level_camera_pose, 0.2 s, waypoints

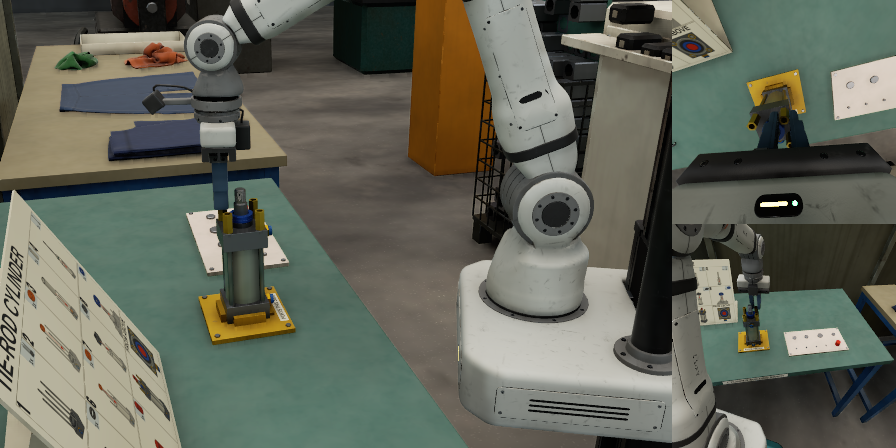R -164 384 1008, -1 100 -1, -16 1 99, 14. Base. Camera 573, 0 39 92, 100 -1 0
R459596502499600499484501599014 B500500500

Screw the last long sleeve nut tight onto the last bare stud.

R459596502499600499484501599029
